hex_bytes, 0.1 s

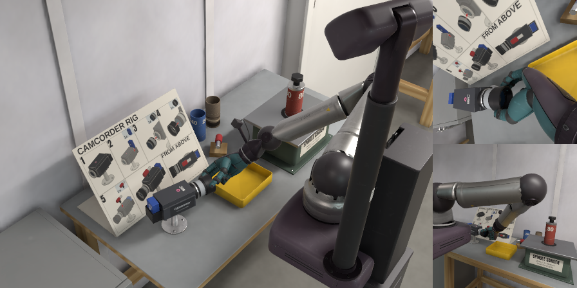R -23 1191 1232, -62 32 -71, -45 60 66, 49, tips 13 10 124, 24 73 125, 6 75 125, -10 43 56, -22 42 50. Camera 1298, 0 64 77, 100 0 0

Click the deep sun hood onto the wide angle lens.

8008007FF8017FF800A457FF6A683380D88D81A80D89A827800800800800800800
